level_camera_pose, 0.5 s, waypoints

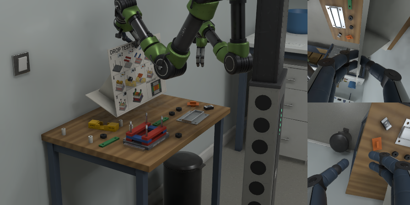R 244 638 2403, 0 100 0, -20 0 -98, 37, tips 0 -27 145, 12 27 146, -12 27 146. L -85 480 2147, 41 83 37, -82 16 55, 0, tips 0 7 144, 12 -7 146, -12 -6 146. Base. Camera 848, 0 34 94, 100 0 0
R561659851500600500480500402037t500500500i500500500m500500500 L479620787541583537418516555000t500500500i500500500m500500500 B500500500

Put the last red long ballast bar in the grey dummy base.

Ri500499500 L503626806541583537418516555000t500475486i500524486m500523487
